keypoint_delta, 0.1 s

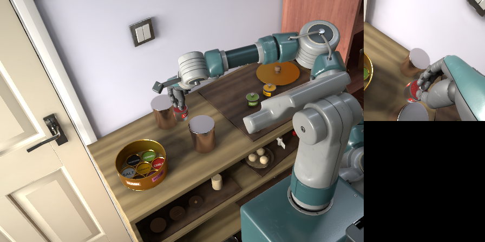R -108 719 823, -1 100 0, -48 0 88, 6, tips 15 37 124, 23 58 125, 6 59 125, -10 42 58, -22 41 53. Base. Camera 900, -10 69 72, 99 14 0

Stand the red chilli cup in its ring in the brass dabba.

R460500461499501506502501493t501506498i499496499m500497499r500500500l500500500 B500500500
